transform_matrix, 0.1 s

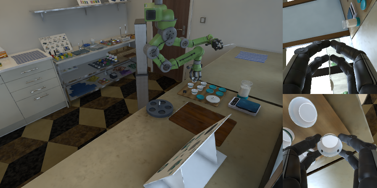R 357 -117 54, 0 0 -100, -26 97 0, 32, tips 19 -24 146, 18 24 146, -18 24 146, -18 -24 146. L 619 97 271, 7 -100 -4, 21 6 -98, 0, tips 18 7 146, 18 -6 146, -18 -7 146, -18 7 146. Base. Camera -72 -1450 759, -4 84 -54, 100 2 -5
right matrix: -0.965 -0.262 0.001 0.357 -0.262 0.965 0.002 -0.117 -0.001 0.001 -1.000 0.054; gripper: 0.032; thumb: 0.019 -0.024 0.146; index: 0.018 0.024 0.146; middle: -0.018 0.024 0.146; ring: -0.018 -0.024 0.146
left matrix: -0.975 0.212 0.072 0.619 -0.060 0.059 -0.996 0.097 -0.216 -0.975 -0.044 0.271; gripper: 0.000; thumb: 0.018 0.007 0.146; index: 0.018 -0.006 0.146; middle: -0.018 -0.007 0.146; ring: -0.018 0.007 0.146
base: 0.000 0.000 0.000

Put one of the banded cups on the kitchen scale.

right matrix: -0.965 -0.261 -0.001 0.357 -0.261 0.965 0.001 -0.116 0.001 0.002 -1.000 0.073; gripper: 0.017; thumb: 0.019 -0.018 0.145; index: 0.018 0.017 0.144; middle: -0.018 0.016 0.144; ring: -0.018 -0.016 0.144
left matrix: -0.974 0.213 0.072 0.618 -0.060 0.060 -0.996 0.097 -0.217 -0.975 -0.045 0.271; thumb: 0.018 0.006 0.145; index: 0.018 -0.003 0.144; middle: -0.018 -0.003 0.144; ring: -0.018 0.003 0.145
